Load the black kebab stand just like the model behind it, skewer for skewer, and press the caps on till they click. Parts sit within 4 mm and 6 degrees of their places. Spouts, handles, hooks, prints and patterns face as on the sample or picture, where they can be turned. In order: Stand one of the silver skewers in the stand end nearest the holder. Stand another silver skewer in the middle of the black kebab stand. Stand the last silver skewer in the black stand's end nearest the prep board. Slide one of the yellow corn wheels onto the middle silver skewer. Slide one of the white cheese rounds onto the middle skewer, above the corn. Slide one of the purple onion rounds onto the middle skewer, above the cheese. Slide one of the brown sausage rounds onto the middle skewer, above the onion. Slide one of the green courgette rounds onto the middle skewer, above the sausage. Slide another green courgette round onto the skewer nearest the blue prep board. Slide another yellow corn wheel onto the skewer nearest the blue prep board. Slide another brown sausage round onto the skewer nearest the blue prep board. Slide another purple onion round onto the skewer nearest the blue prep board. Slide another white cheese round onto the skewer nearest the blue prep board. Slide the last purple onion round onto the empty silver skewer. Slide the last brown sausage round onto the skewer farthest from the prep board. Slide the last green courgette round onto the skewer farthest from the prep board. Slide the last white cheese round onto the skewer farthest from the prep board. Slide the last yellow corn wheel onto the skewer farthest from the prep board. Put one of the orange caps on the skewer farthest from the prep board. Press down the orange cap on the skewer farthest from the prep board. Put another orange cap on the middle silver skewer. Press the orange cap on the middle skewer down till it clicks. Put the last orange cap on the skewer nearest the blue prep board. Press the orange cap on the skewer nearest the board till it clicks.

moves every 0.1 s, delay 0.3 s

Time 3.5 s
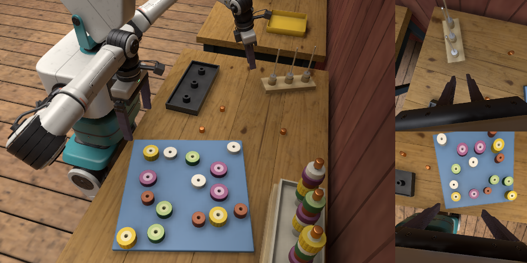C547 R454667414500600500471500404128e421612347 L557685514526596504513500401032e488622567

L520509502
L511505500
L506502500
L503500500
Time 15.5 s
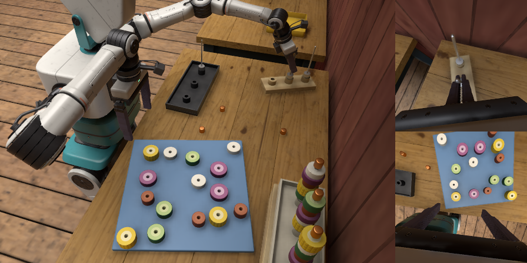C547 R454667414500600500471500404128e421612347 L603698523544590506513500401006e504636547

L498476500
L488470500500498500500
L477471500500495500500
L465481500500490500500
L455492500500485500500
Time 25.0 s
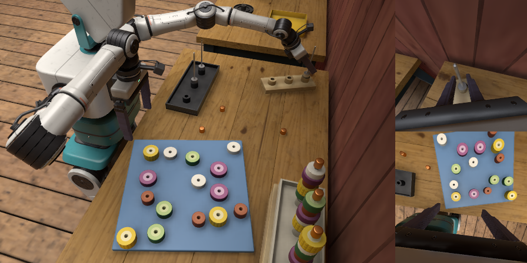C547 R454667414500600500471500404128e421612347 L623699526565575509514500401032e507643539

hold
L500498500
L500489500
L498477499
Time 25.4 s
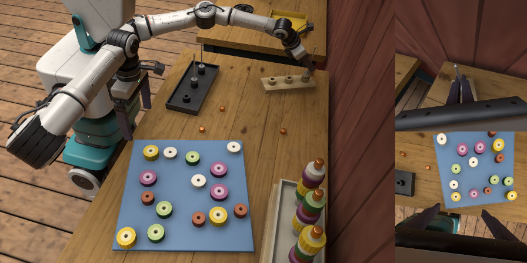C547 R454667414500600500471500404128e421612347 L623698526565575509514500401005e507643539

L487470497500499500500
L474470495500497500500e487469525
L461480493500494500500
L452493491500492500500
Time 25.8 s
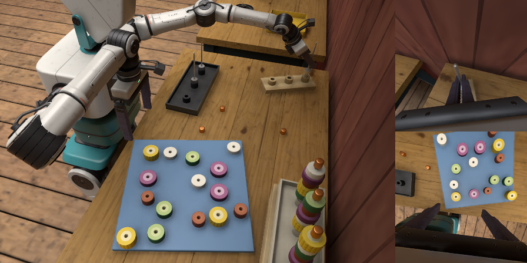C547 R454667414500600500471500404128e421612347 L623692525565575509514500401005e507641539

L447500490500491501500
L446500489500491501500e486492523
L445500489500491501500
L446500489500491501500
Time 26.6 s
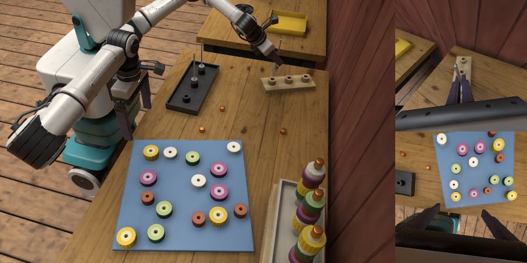C547 R454667414500600500471500404128e421612347 L581685517562575523535500406005e494625560

L445501488500491501500e497486493
L445501488500491501500
L445500488500491501500
L445500488500492501500e500483481
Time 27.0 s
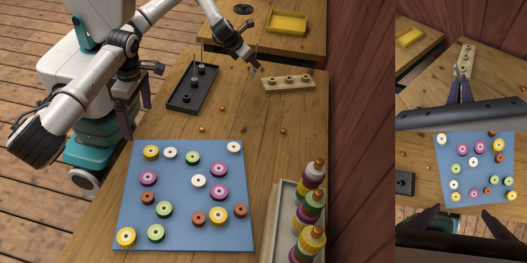C547 R454667414500600500471500404128e421612347 L557685512558575531547500412005e492621561

L445501488500491501500e500481477
L445501488500491501500e501484474
L445501488500491501500e500484470
L445501488500491501500e496478465
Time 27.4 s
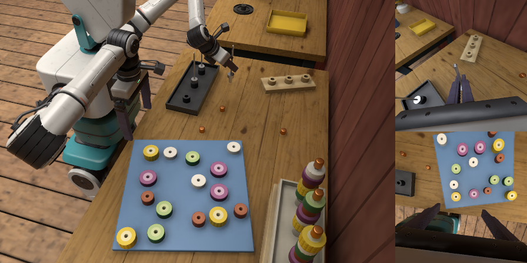C547 R454666414500600500471500404128e421612347 L534685507554575538557500418005e491615555

L446500488500490501500e488471459
L447501489500488501500e487474458
L454505490500491501500e491484464
L463508491
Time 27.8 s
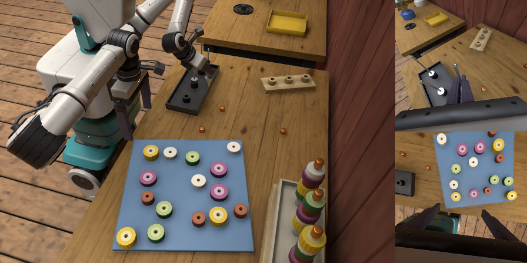C547 R454666414500600500471500404128e421612347 L510685502549575545568499426005e491606542

L476509494
L488509497
L496507498499499501500
L499504499
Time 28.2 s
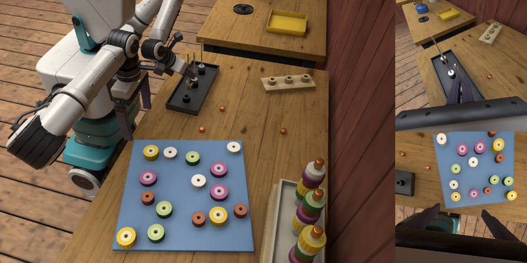C547 R454667413500600500471500404128e421612347 L492687498545575549575499433005e486598526

L500502499
hold
hold
hold
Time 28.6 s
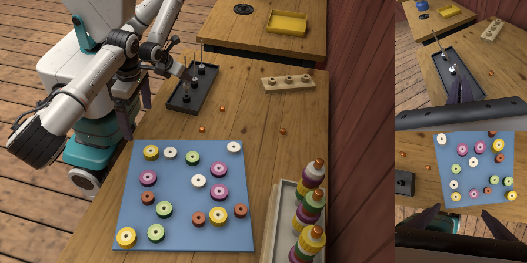C547 R454667414500600500471500404128e421612347 L490689498544575549575500434005e487599523

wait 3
L500506500
L499512501
L499512501
L500510500
L500508500
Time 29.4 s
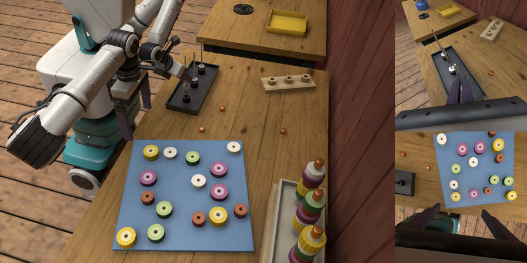C547 R454667414500600500471500404128e421612347 L491690498544576549575499434005e487599523

L500507500
L500505500
hold
hold
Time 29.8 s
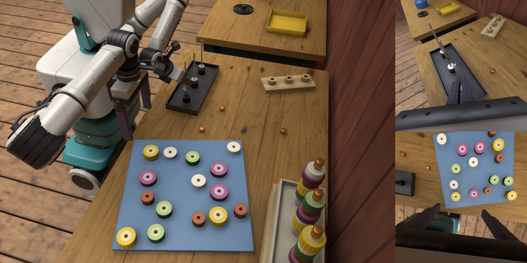C547 R454667413500600500471500404128e421612347 L490695498543576549575499434005e489601520

hold
L500504500
L500509500
L500511500
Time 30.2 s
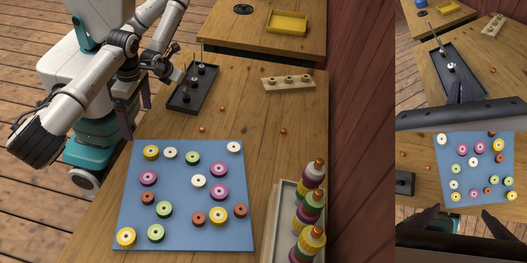C547 R454667414500600500471500404128e421612347 L490696498544576549575499434005e490602519

L500509500500500500523
L500506500
hold
hold
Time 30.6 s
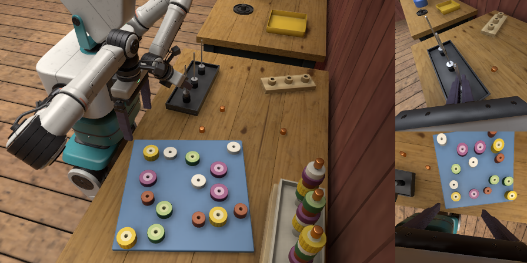C547 R454667413500600500471500404128e421612347 L490700498544575549575500434005e491604517

hold
hold
L499497500
L498488498499500502500e494492510
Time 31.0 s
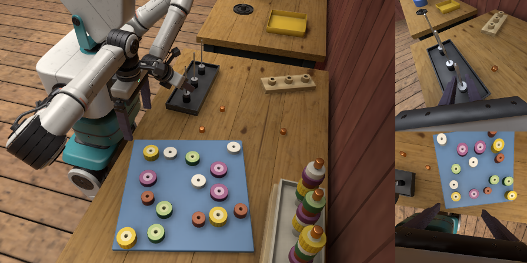C547 R454667414500600500471500404128e421612347 L490701498544575549575499434028e491605516

L496478496497500504512e491488521
L494469495494501505500
L494465495492502507500
L495468497491503510500
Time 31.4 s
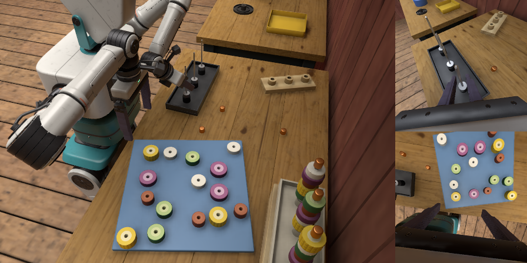C547 R454667413500600500471500404128e421612347 L490698497542577548575500434039e490603518

L496474499489505512500
L497476500489506513500
L497475500489506513500
L496474500489506513500e492514539
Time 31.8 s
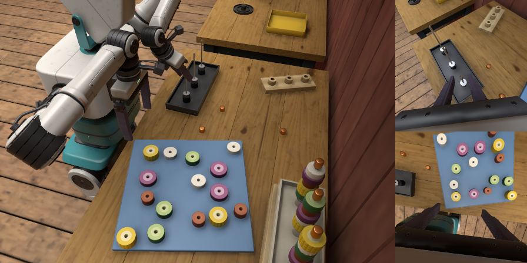C547 R454667413500600500471500404128e421612347 L487684495533587536572501431040e486600536

L496475501489506513500e491514534
L496475501489506512500
L496475500490505512500
L497480500492504510500
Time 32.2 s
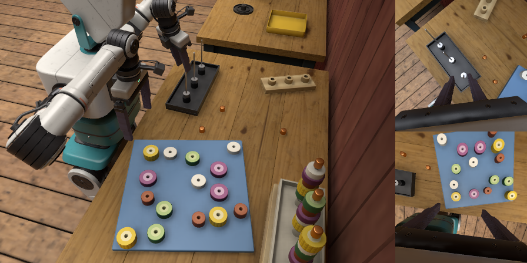C547 R454666414500600500471500404128e421612347 L486672495517597516565501424040e484606557

L498486500495503506500
L499493500497502503500
hold
hold
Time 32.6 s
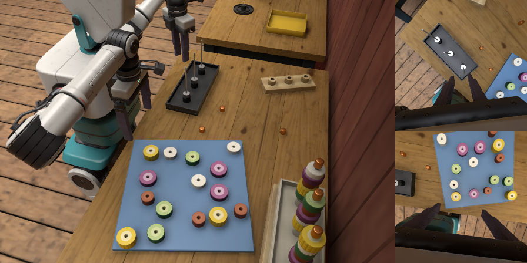C547 R454667414500600500471500404128e421612347 L484663496502600501559500419040e482613567

hold
hold
B499500499
B495500493
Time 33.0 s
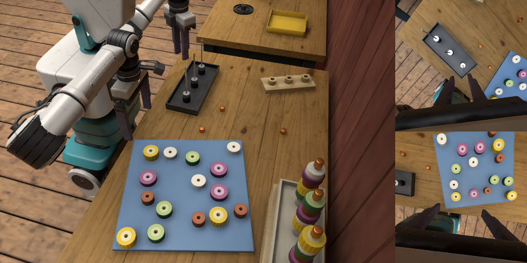C547 R454667414500600500471500404128e421612347 L484661496500600499558499419040e481614568

B488500480
B480501465
B472501451
R498500500 B465502441
B461502434
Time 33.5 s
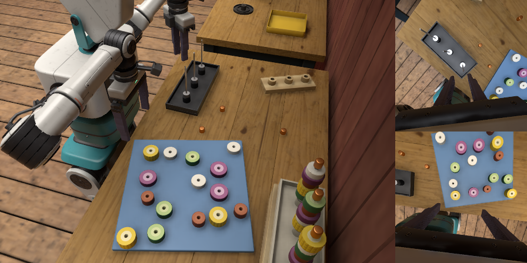C547 R450667413500600500469500405128e416612347 L483662494500600500556500417040e482614567

L499500500 B458503429
B458503427
L500500500 B459503429
R500500500 B462502434
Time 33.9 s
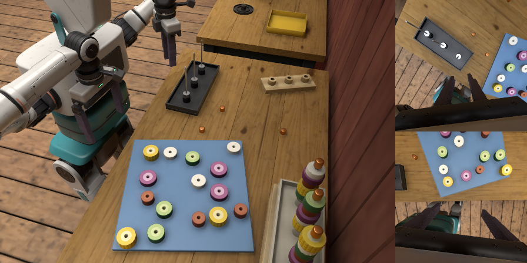C547 R426667411500600500453500412128e381612352 L472662485500600500541500409040e484614557

B466502442
B472501453
B480501465
R502500500 B488500479
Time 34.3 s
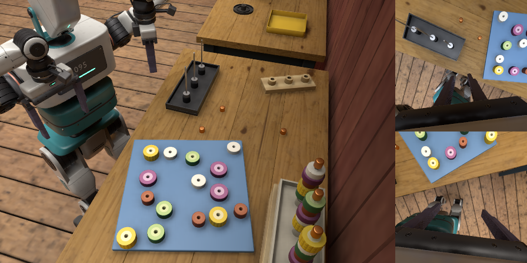C547 R396667414500600500435500424128e339612366 L457662477500600500520500402040e484613544

hold
L501500500 B500500505
B501500514
B501500522
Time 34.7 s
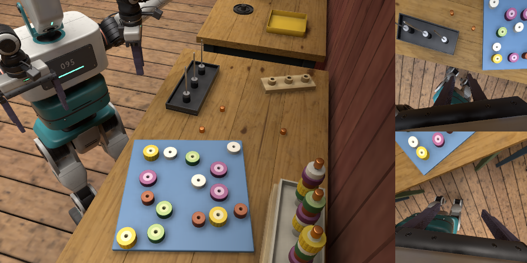C547 R381667419500600500427500432128e319612377 L448661474500600500509500400040e483613538

L500500501 B500500530
R501500500 B499500537
B499500544
L500500501 B500500551
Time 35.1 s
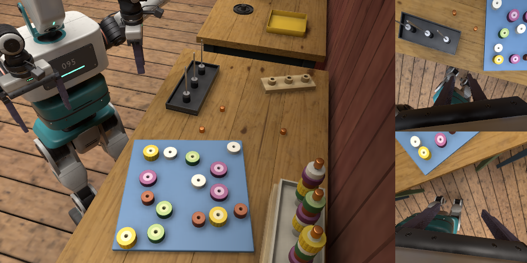C547 R384667419500600500430500429128e324612376 L449661477500600500513500401040e481613542

L500500501 B500500557
L500500501500499500500 B500500563
B500500568
B500500573
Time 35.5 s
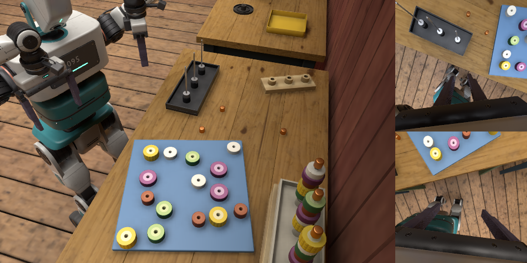C547 R393667422500600500440500420128e340612371 L450661488500600499526499403040e474614557

B500500576
B500500579
B500500580
B500500582
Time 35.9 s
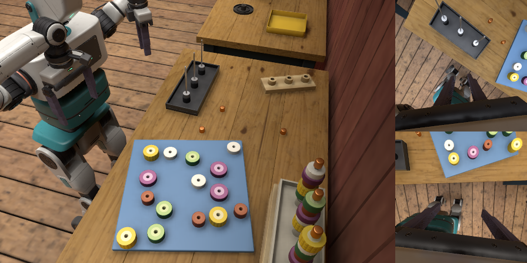C547 R407667429500600500457500410128e365612369 L450661506500600499546499411040e458614578

B500500582
B500500582
B500500580
B500500578
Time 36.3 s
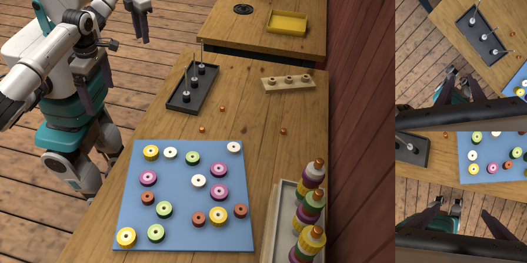C547 R422667442500600500480500402128e395612373 L444662526500600499566499425040e435614598

B500500575
B500500572
B500500567
B500500561
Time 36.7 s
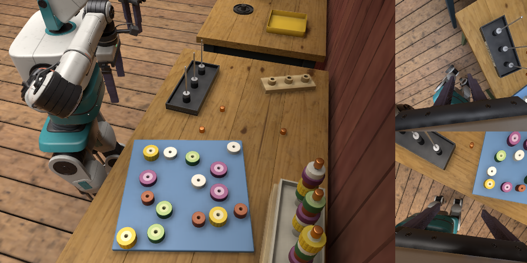C547 R432667457500600500505500400128e424612384 L433662545500600500582499443040e407614612

B500500556
B500500550
B500500543
B500500535
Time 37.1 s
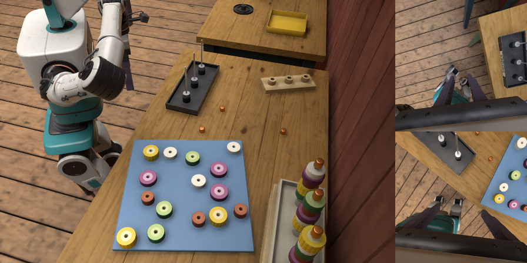C547 R438667470500600500523500403128e445612398 L423662556501600500591499459040e381614618

L501500500 B500500527
B500500520
B500500512
R500500499 L500500499500501500500
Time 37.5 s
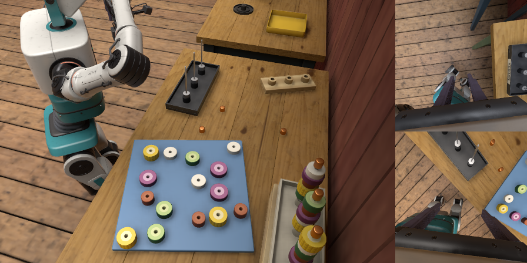C547 R440667482500600500538500408128e457612410 L412662564501600500597499474040e364614619

hold
hold
hold
R506505494500503500460
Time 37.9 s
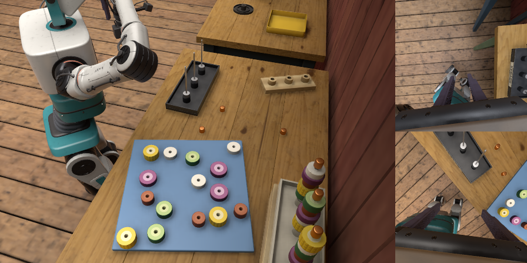C547 R441667485500600500542500409128e460612413 L409662566501600500598499478040e359614619

R514512487500506500460
R522519478500510500460
R528523472500513500500
R531526469500514500500e491529465
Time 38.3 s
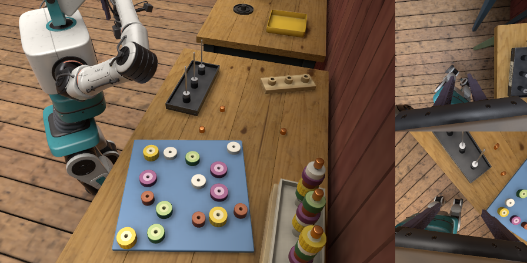C547 R442667484500600500540500408128e460613412 L409662566501600500597499477040e359614619

R531527469499515499500
R528525469499516499500
R524525469500516499460
R517526465500514499477
